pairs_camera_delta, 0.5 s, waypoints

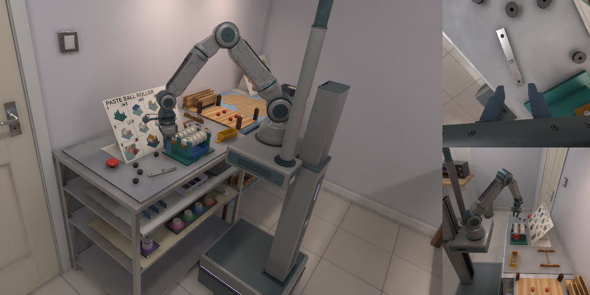R -239 5 1344, -6 89 45, -39 -44 81, 34. Base. Camera 804, 12 -87 -48

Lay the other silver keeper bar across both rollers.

position x=-20 y=+67 z=+12 rotation rx=+3.3 ry=-13.5 rz=-3.4 | base forward=+0 left=+0 turn_left=+0.0
